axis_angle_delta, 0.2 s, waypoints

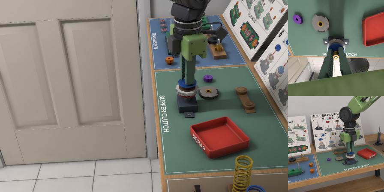R 950 116 74, 0 0 -100, -17 -99 0, 17. Camera 512 -548 534, 36 77 -53, 89 -46 -6

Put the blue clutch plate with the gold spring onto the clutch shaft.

position: 0.0 0.0 -0.8; rotation: 0.24 -0.96 0.16 0.1; gripper: 0.7
